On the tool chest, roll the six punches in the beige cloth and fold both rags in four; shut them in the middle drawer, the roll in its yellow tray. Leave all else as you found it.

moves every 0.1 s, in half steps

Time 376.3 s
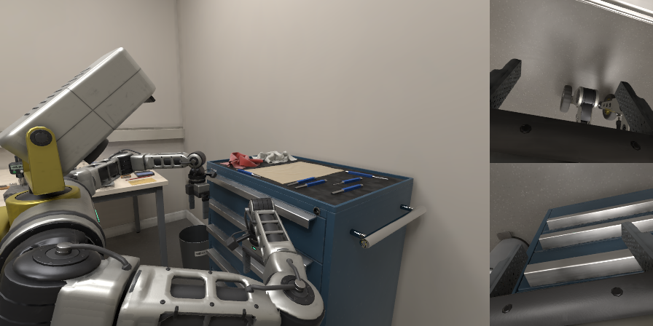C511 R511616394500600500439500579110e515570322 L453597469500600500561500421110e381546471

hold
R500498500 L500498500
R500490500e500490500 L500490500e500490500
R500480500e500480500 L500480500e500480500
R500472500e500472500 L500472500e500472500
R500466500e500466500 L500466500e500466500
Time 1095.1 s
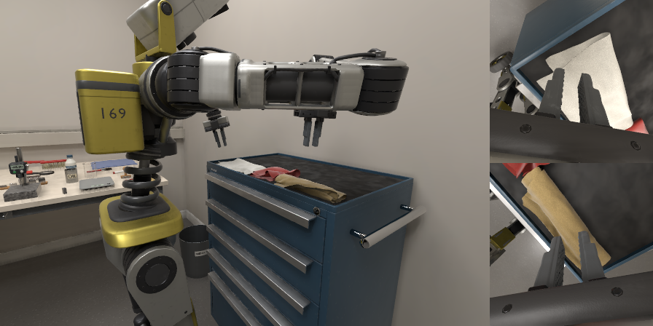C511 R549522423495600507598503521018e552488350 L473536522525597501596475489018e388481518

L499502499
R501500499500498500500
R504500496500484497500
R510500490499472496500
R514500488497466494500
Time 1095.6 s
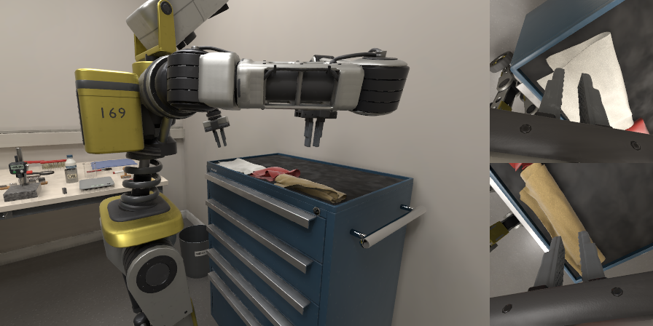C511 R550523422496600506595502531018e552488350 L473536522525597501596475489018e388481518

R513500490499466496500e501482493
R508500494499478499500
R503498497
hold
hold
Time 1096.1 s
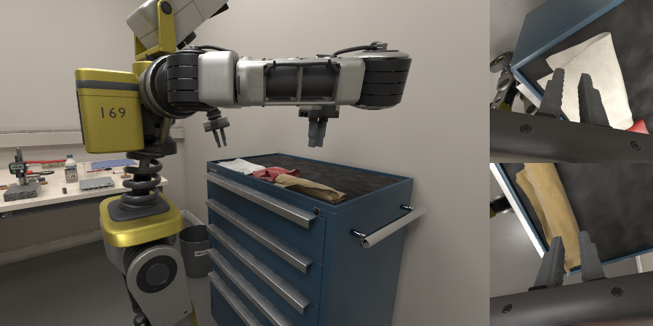C511 R551523421497600504589501546018e552486349 L473536522525597501596475489018e388481518

L498508490499486501482
L497518480497470500500
L495522476496464501500
L495520476496464501500
L495520476496464501500
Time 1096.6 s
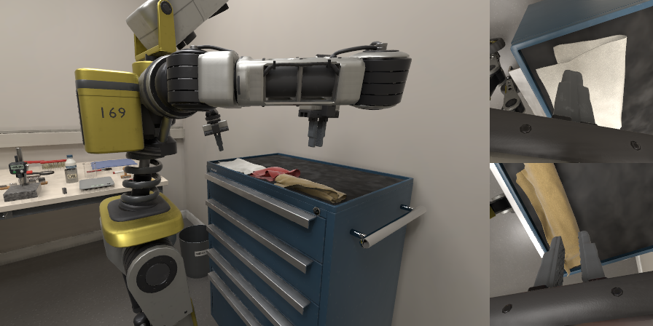C511 R551523421497600504589501546018e552486349 L472541517523597505596477516000e388482518

L495520476494464500500
L495520476494464500500
L495520476494464500500
L495520476496464501500
L495520476496466501500
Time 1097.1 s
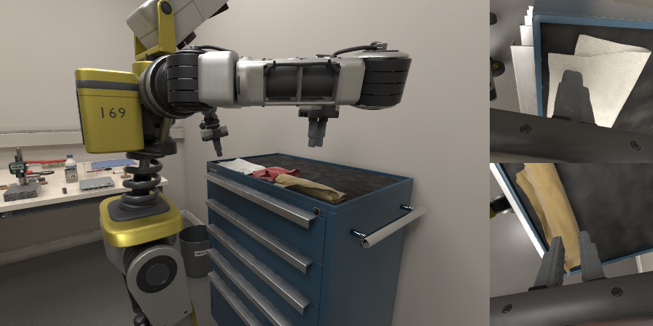C511 R551523421497600504589501546018e552486349 L471546510520598508585479548000e390482519

L495524485497480500500
L496526493
L494524497
L497522497500500500500
L499518499
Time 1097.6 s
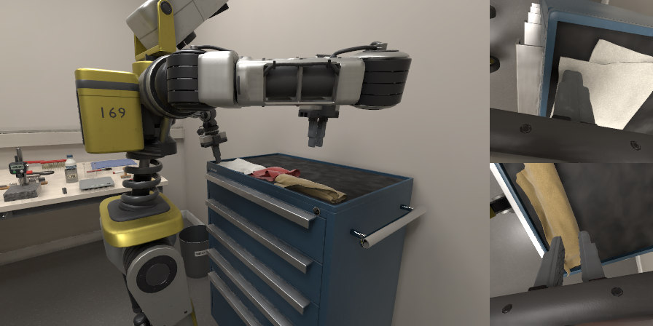C511 R551523421497600504589501546018e552486349 L470553508519598508582479554000e390484520

L499514499
L500510500
L501508501
L503504506
L504504513
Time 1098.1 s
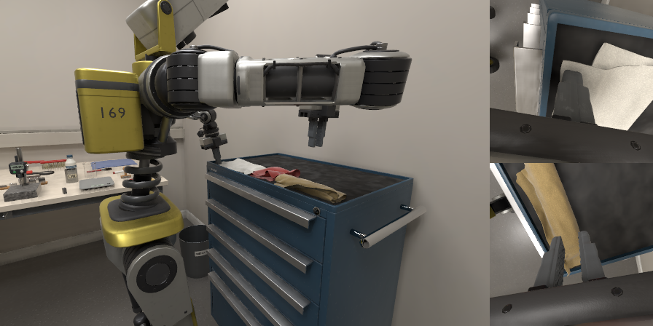C511 R551523421497600504589501546018e552486349 L470554509520598509582479553000e391484520

L506504517
L505504515
L506504514
L507502515
L507502515
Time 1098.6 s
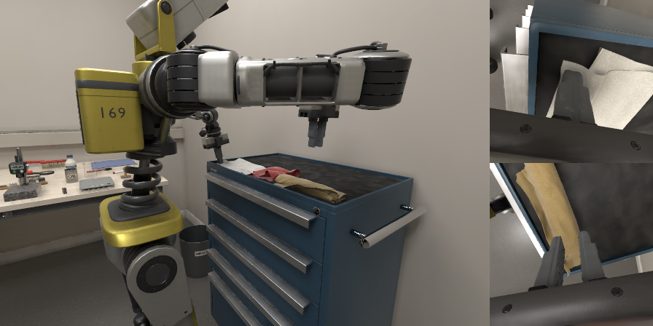C511 R551523421497600504589501546018e552486349 L472554513519598508582479553000e392484520

L506504517
L505502515
L506502517
L507504515
L506502514
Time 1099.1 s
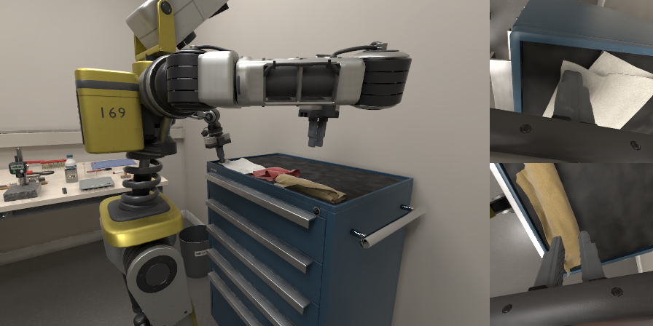C511 R551523421497600504589501546018e552486349 L474554517520598508582479553000e393484520

L504502510
hold
hold
hold
R475510523503498497482
R448520548506494497500
